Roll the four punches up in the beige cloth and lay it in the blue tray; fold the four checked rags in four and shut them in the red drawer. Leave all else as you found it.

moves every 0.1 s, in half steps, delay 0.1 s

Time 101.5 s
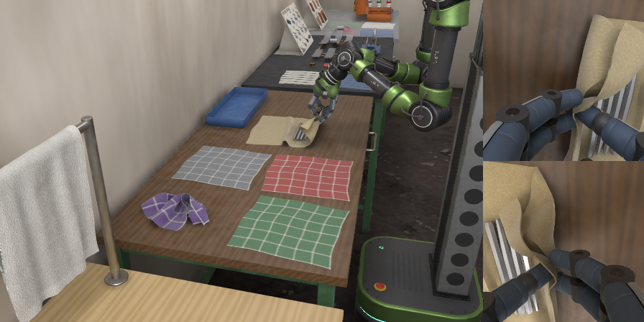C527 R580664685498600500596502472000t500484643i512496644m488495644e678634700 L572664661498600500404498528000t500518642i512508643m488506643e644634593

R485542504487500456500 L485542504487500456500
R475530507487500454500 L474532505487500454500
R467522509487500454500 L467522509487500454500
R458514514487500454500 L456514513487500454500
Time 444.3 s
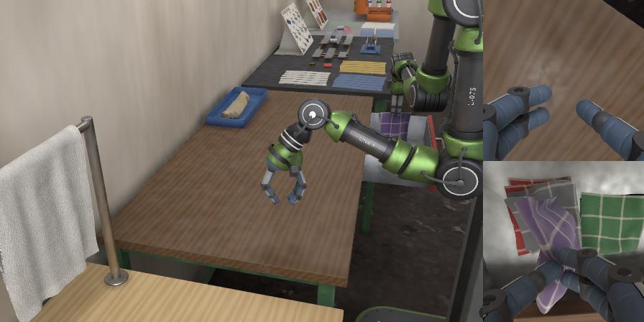C527 R654675703501600500471500404000t500490645i512503647m488503647e643623600 L523656506500600500401500486022t500520645i512481646m488481647e618624477

R490530467
R489532464504500501500
R488534462504500501500
R488534462506500498500
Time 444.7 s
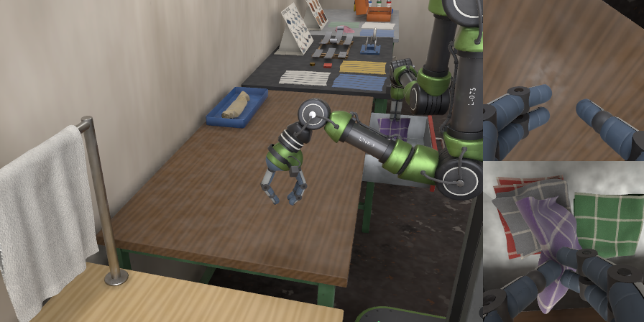C527 R652680699501600502471502404000t500490645i512503647m488503647e643624595 L523656506500600500401500486022t500520645i512481646m488481647e618624477

R488536460508500498500
R487534458508500498500
R488534454508500498500
R488534454510500497500
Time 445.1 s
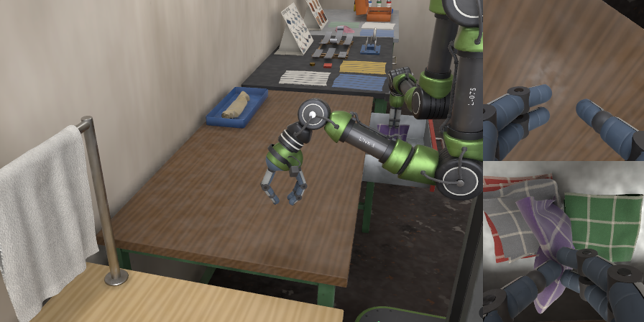C527 R650686693502600505471506404000t500490645i512503647m488503647e642624588 L523656506500600500401500486022t500520645i512481646m488481647e618624477

R488536454510500497500
R488538454510500497500
R488542454510500499500
R488544454510500499500
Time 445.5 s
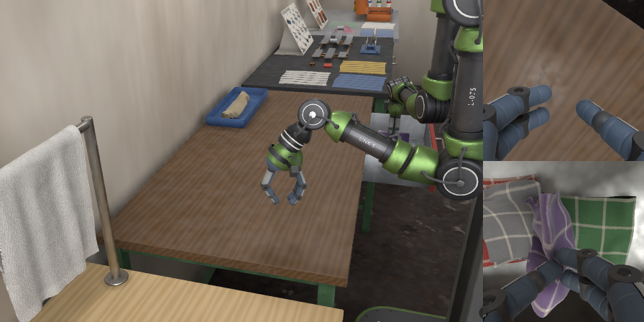C527 R648691686504599510471511405000t500490645i512503647m488503647e642624580 L523656506500600500401500486022t500520645i512481646m488481647e618624477

R488546454512500498500
R488548454511500496500
R488548454511500496500
R487546456510500497500
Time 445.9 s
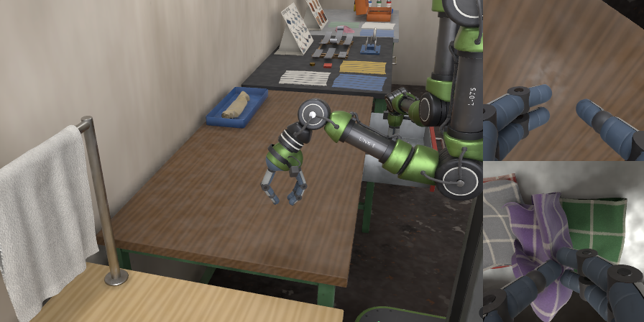C527 R646698679505599516471516406000t500490645i512503647m488503647e643623572 L523656506500600500401500486022t500520645i512481646m488481647e618624477

R489544457510500497500
R488542460510500497500
R490540459510500497500
R488538462
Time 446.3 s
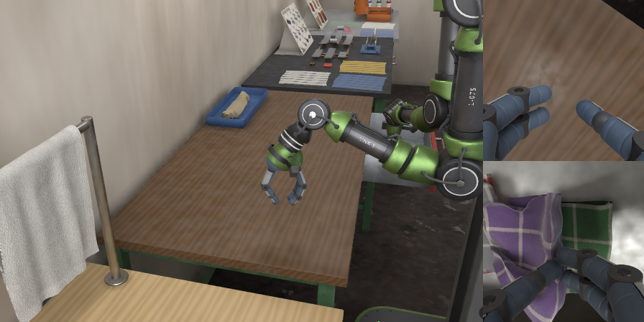C527 R644705673507598521471522407000t500490645i512503647m488503647e644622567 L523656506500600500401500486022t500520645i512481646m488481647e618624477

R490538461508500500500
R491536465508500500500
R493530471
R495522476506498498500
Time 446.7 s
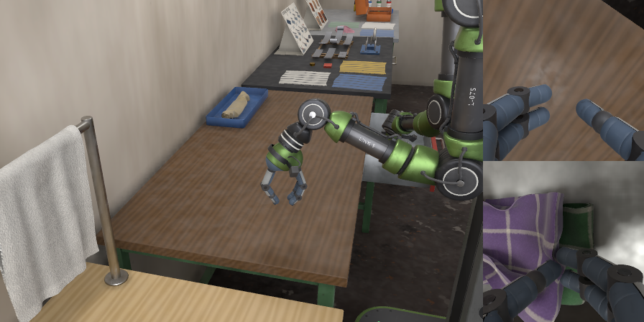C527 R643711668508597525472526408000t500490645i512503647m488503647e646621563 L523656505500600500401500486022t500520645i512481646m488481647e618624477

R495514485
hold
hold
hold
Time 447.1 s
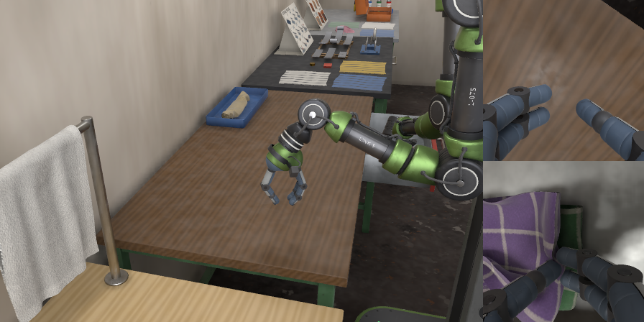C527 R642713666508596527473528408000t500490645i512503647m488503647e647621562 L523656505500600500401500486022t500520645i512481646m488481647e618624477

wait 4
R502500501
hold
hold
hold
Rt500510496
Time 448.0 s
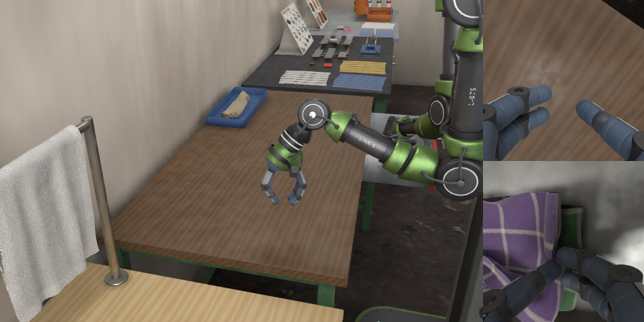C527 R642714666508596527473528408000t500490645i512503647m488503647e647621562 L523656505500600500401500486022t500520645i512481646m488481647e618624477

Rt500505497i500499498m500499498
Rt500495500i500510500m500510500
Rt500489500i500517500m500517500
Rt500487501i500518501m500517501
Rt500491500i500512500m500511500
Rm500505500
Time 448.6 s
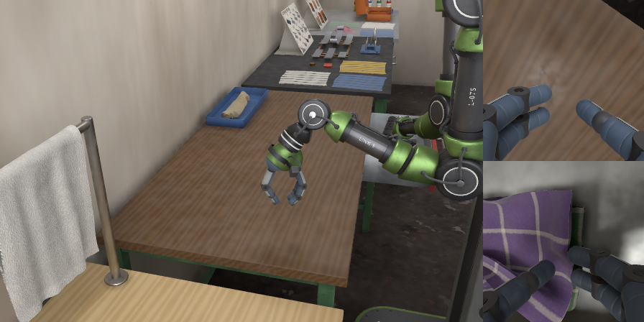C527 R642714666508596527473528408017t500481645i512516646m488516646e647621562 L523656505500600500401500486022t500520645i512481646m488481647e618624477

hold
hold
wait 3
R501494498496502501500
R501488496494502502500
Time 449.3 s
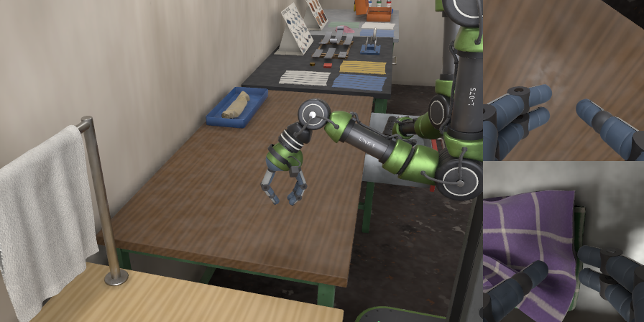C527 R642714666508596527473528408027t500477645i512521646m488521646e647621562 L523656505500600500401500486022t500520645i512481646m488481647e618624477

R500476494489502504500
R500466494485500505500
R499456496481500506500
R500448500481500506500
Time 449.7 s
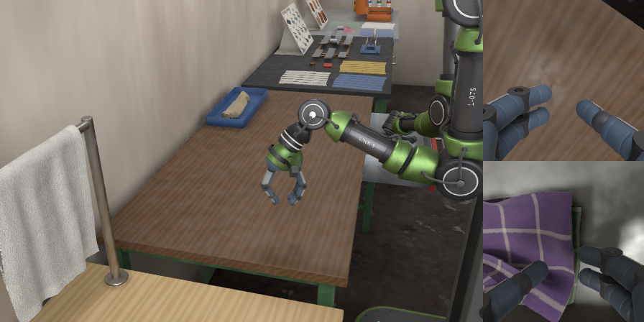C527 R642710665507598521471522407027t500477645i512521646m488521646e646621561 L523656505500600500401500486022t500520645i512481646m488481647e618624477

R504440507481498506500
R509432514481498506500
R513424523483498505500
R515420529483500505500
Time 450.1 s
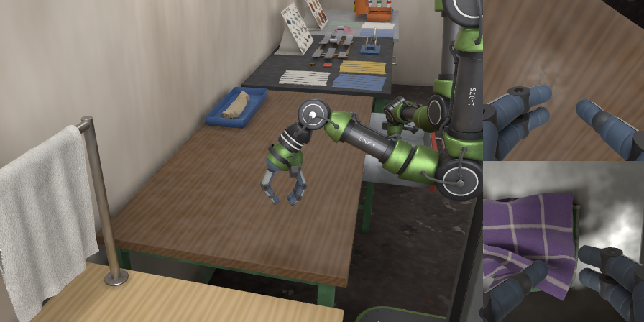C527 R642701666504599511471512405027t500477645i512521646m488521646e645621561 L523656505500600500401500486022t500520645i512481646m488481647e618624477

R521418533487500504500
R523418535489500504500
R527418540490500503500
R529420541492500502500
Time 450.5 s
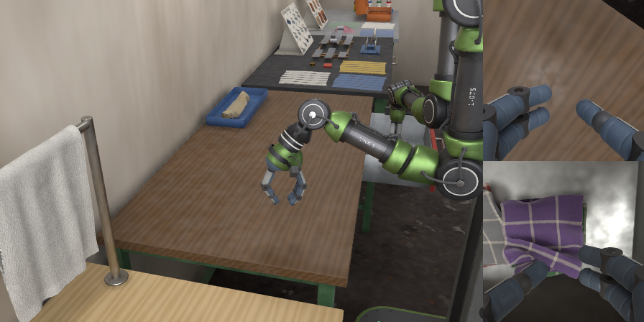C527 R645689671502600504471505404027t500477645i512521646m488521646e643622566 L523656506500600500401500486022t500520645i512481646m488481647e618624477

R529428539492500502500
R526442532
R519462521
hold
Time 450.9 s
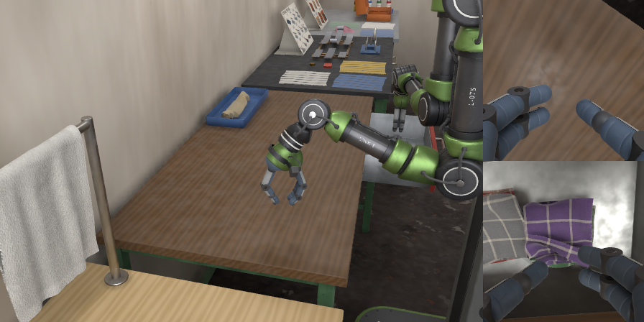C527 R649679676500600500471501404027t500477645i512521646m488521646e642623572 L523656506500600500401500486022t500520645i512481646m488481647e618624477

hold
R502496499
hold
hold
R506516498501502504500t500495500i500505500m500506500
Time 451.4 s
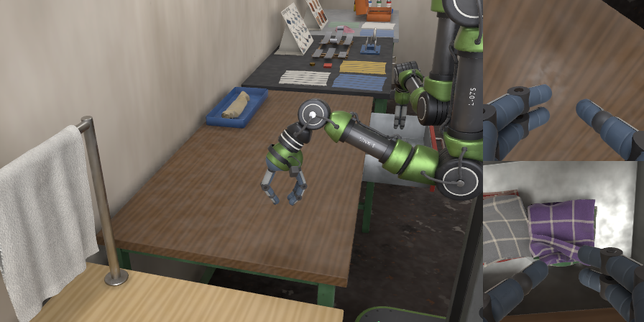C527 R650677677500600500471500404027t500477645i512521646m488521646e642623574 L523656506500600500401500486022t500520645i512481646m488481647e618624477

R510536499502506508500t500487500i500514500m500514500
R516564497502510512500
R520584498503514516500
R522594497503518518500i500504500
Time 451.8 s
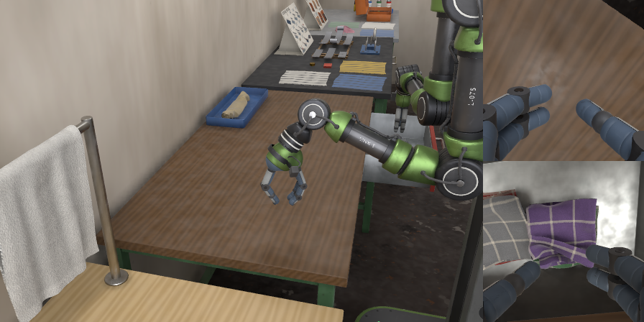C527 R651681677498600501469500405046t500468645i512531646m488531647e641623574 L523656506500600500401500486022t500520645i512481646m488481647e618624477

R520594498504518520500
R516588499506520521500
R510580499506518519500
R504574499505516517500
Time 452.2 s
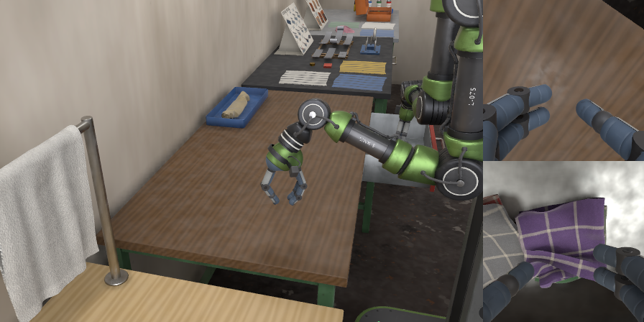C527 R654697677486599503459497409053t500465645i512535646m488535647e641624576 L523656506500600500401500486022t500520645i512481646m488481647e618624477

R500568500505512515500
R496564499502510514500
R494556500502508512500
R490544503501506510500
